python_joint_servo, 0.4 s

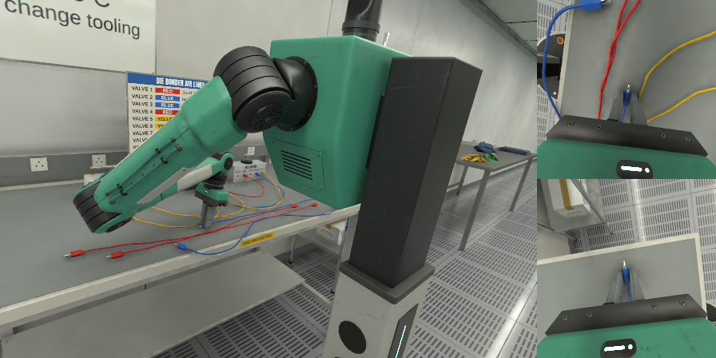R joints 76 82 -111 97 -118 64 -62, 441 -645 15, -1 -35 -94, -100 0 1, 13. L joints 41 29 -70 113 46 -109 169, 427 114 15, -2 17 -98, 99 11 0, 13. Torso joints 737. Base. Camera -346 573 457, 70 -65 -29, -65 -75 11
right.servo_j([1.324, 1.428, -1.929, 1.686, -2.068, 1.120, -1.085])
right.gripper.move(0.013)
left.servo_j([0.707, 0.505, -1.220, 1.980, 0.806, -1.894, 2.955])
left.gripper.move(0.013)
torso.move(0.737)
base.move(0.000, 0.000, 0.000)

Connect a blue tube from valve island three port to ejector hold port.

right.servo_j([1.372, 1.467, -1.880, 1.750, -2.070, 1.175, -1.234])
right.gripper.move(0.000)
left.servo_j([0.760, 0.513, -1.220, 2.021, 0.848, -1.927, 2.845])
left.gripper.move(0.000)
